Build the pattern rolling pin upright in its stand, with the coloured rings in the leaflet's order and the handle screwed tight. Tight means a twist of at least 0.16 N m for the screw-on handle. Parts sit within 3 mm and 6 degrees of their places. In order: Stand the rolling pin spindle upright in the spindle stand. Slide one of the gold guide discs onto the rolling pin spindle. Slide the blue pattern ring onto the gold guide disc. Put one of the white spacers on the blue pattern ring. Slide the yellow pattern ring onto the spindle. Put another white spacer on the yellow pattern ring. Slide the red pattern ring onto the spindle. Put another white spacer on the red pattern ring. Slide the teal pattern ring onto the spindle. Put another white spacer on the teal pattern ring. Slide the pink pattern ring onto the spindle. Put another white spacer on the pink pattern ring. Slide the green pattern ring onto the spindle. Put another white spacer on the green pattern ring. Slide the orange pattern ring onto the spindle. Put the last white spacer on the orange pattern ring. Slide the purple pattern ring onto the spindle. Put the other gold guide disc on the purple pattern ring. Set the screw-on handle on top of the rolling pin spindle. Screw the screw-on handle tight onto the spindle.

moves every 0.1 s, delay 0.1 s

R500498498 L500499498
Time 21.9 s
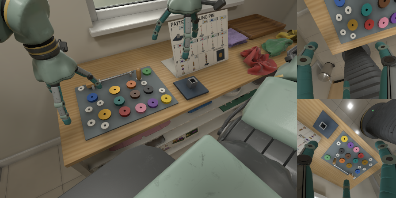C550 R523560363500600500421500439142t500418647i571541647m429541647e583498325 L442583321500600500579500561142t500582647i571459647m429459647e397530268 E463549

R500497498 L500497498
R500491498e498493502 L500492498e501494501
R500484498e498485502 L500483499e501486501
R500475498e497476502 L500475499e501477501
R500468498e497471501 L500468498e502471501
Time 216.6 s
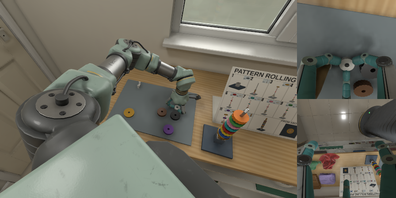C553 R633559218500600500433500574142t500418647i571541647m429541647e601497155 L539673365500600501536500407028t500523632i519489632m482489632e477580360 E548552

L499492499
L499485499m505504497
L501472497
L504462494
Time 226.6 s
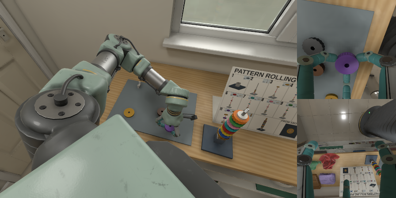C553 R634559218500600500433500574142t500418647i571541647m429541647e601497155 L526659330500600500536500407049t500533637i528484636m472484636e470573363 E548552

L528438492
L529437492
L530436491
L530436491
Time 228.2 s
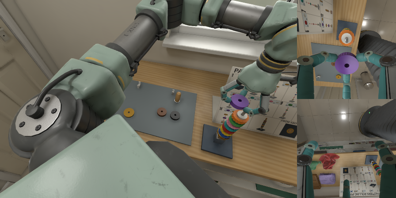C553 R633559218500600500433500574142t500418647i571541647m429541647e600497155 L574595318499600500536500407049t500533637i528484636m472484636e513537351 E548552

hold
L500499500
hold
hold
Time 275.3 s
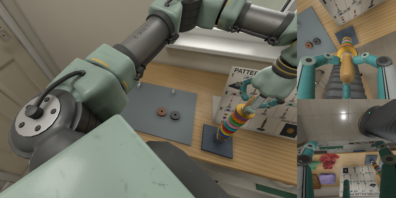C553 R633559218500600500433500574142t500418647i571541647m429541647e600497155 L582598317500600500600500501032t500524633i521488632m479488632e518537348 E548552

L499499499500428500500e504517500
L499499499500428500500
L499499499500428500500
L498499500500428500500
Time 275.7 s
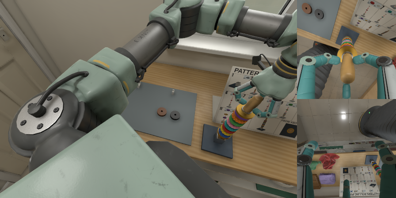C553 R633558218500600500433500574142t500418647i571541647m429541647e600497155 L582598317499600500568501574032t500524633i521488632m479488632e519542348 E548552

L499499500500428500500
L499499500500428500500
L499498500500428500500
L499499500500428500500e503519499
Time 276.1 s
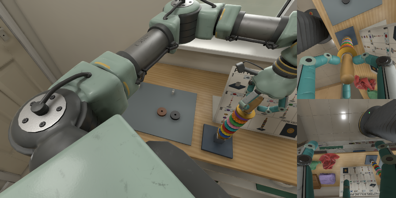C553 R633558218500600500433500574142t500418647i571541647m429541647e600496155 L582598317500600499492501600032t500524633i521488632m479488632e519547348 E548552

L499499500500428500500
L499499500500429500500t500495500i497502500m503502500
L498499500500429500500i496503500m504502500
L498499500500436500500t500495500m504502500
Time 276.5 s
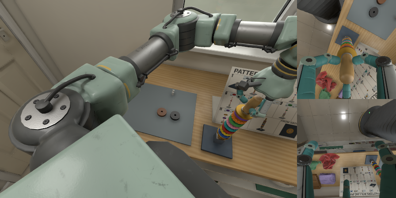C553 R633559218500600500433500574142t500418647i571541647m429541647e600497155 L583599317500600499422501563027t500521633i519489633m481489633e520553348 E548552

L498499500500472500500t500501500i496503500m504503500
L498499500500515500500t500500499i498501499m502502499
L498499500500549500500t500497497i494502496m505504496e500490501
L498499500500564500500t500493496i492503494m508505494
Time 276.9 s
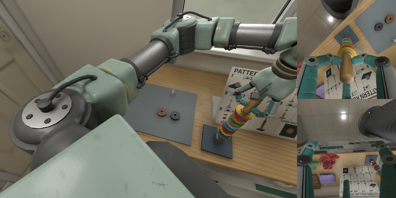C553 R633559218500600500433500574142t500418647i571541647m429541647e600497155 L582599317500600499418500557024t500521633i517490632m482491633e520554348 E548552

L498499500500568500500t500493496i492504495m509504494
L498498500500569500500i493505496
L497498500500569500500
L497498499500568500500t500495497
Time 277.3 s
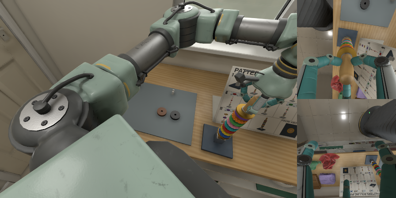C553 R633558218500600500433500574142t500418647i571541647m429541647e600496155 L582598317499600500482500598023t500519632i516490632m483491632e519547348 E548552

L497498499500568499500
L498498500500568499500
L498498500500569500500e499488499
L498498501500569500500
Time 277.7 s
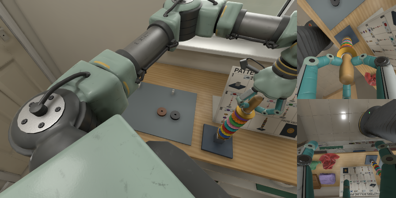C553 R633558218500600500433500574142t500418647i571541647m429541647e600496155 L582598317500600500556500583023t500520632i516490632m483491632e519542348 E548552

L498498500500569500500
L498498501500569500500
L498498500500569500500
L498498501500568500500
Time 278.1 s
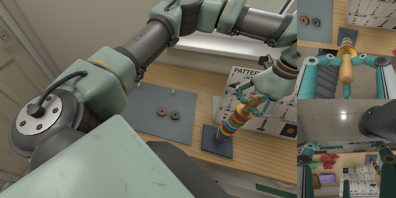C553 R633558218500600500433500574142t500418647i571541647m429541647e600497155 L582598317499600500598501519023t500520632i516490632m483491632e518538347 E548552

L498498501500568500500
L498498501499568500500
L498498500499569500500i494506495
L498498500499569500500
